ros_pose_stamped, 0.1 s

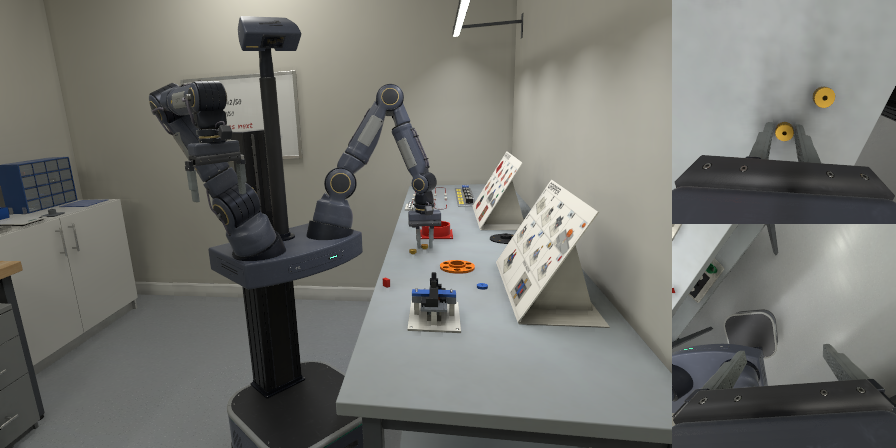R 269 -342 329, 0 0 -100, 0 -100 0, 110. L 257 413 16, 0 0 -100, -71 -71 0, 30. Base. Camera 1302 -805 511, -76 60 -25, 63 78 -6
right_pose: {position: {x: 0.2691, y: -0.3425, z: 0.3288}, orientation: {x: -1.000, y: 0.000, z: 0.001, w: 0.000}}
right_gripper: {position: 0.1100}
left_pose: {position: {x: 0.2574, y: 0.4135, z: 0.0164}, orientation: {x: 0.924, y: -0.381, z: 0.000, w: 0.001}}
left_gripper: {position: 0.0304}
base: {forward: 0.0000, left: 0.0000, turn_left: 0.000}

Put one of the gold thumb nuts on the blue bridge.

left_pose: {position: {x: 0.2568, y: 0.4129, z: 0.0169}, orientation: {x: 0.924, y: -0.382, z: 0.000, w: 0.002}}
left_gripper: {position: 0.0000}
base: {forward: 0.0000, left: 0.0002, turn_left: 0.000}
